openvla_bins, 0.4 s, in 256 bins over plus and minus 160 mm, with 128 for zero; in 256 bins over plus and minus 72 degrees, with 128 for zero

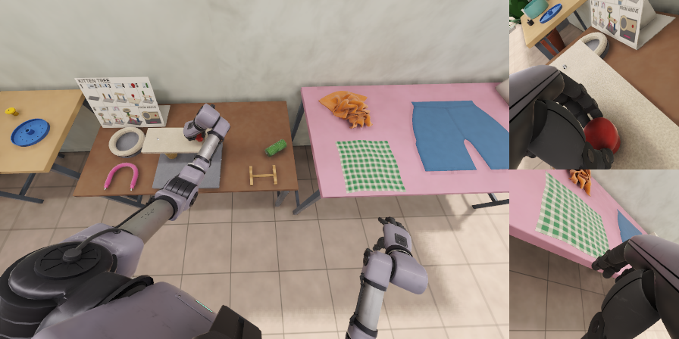R 490 254 665, 24 34 91, 43 -88 21, 96, tips 15 -12 123, 26 105 124, 5 106 125, -16 106 122, -40 102 103. L -285 -172 859, 1 33 94, 99 12 -5, 33, tips 15 -23 124, 23 -71 125, 5 -71 125, -11 -40 64, -27 -38 57. Base. Head 28 67. Camera 1629, 0 -40 -92

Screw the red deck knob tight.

128 128 128 128 128 128 255 128 128 128 128 128 128 128 128 128 128 128 128 128 128 128 128 128 128 128 147 170 47 128 126 128 128 130 128 128 129 128 128 128 125 128 128 127 128 128 128 128 128
